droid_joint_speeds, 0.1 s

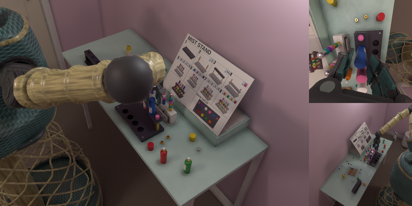R joints 149 54 18 132 -75 -50 -19, 542 -304 966, 4 12 -99, -94 33 0, 43. Torso joints 655. Base. Camera 25 -1104 1901, 39 59 -71, 83 -55 0

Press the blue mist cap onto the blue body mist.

[-0.01, -0.01, 0.01, 0.00, 0.00, 0.00, 0.00, 0.62, 0.001, 0.000, 0.000, 0.00]
